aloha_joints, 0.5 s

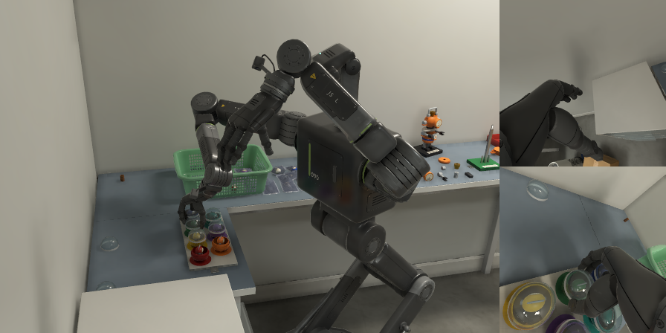R joints 104 59 -125 131 -126 95 -38, 363 -323 52, -2 2 -100, 41 -91 -2, 52, tips 15 12 124, 24 79 125, 6 79 125, -10 41 63, -21 39 57. L joints 129 37 -73 81 86 -105 44, 484 198 516, 0 0 -100, -100 0 0, 96, tips 15 12 123, 21 -106 124, 4 -106 125, -13 -107 122, -28 -104 102. Torso joints 272. Base. Camera 1013 1034 952, -49 -76 -42, -84 54 0
[2.243, 0.637, -1.276, 1.418, 1.504, -1.840, 0.771, 1.00, 0.015, 0.012, 0.123, 0.021, -0.106, 0.124, 0.004, -0.106, 0.125, -0.013, -0.107, 0.122, -0.028, -0.104, 0.102, 1.814, 1.025, -2.186, 2.280, -2.197, 1.657, -0.663, 0.54, 0.015, 0.012, 0.124, 0.024, 0.079, 0.125, 0.006, 0.079, 0.125, -0.010, 0.041, 0.063, -0.021, 0.039, 0.057, 0.272, 0.000, 0.000, 0.000]

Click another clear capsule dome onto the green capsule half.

[2.243, 0.637, -1.276, 1.418, 1.504, -1.840, 0.771, 1.00, 0.015, 0.012, 0.123, 0.021, -0.106, 0.124, 0.004, -0.106, 0.125, -0.013, -0.107, 0.122, -0.028, -0.104, 0.102, 1.819, 1.027, -2.182, 2.282, -2.191, 1.661, -0.667, 0.71, 0.015, 0.005, 0.124, 0.024, 0.089, 0.125, 0.006, 0.089, 0.125, -0.010, 0.041, 0.065, -0.021, 0.039, 0.059, 0.272, 0.000, 0.000, 0.000]
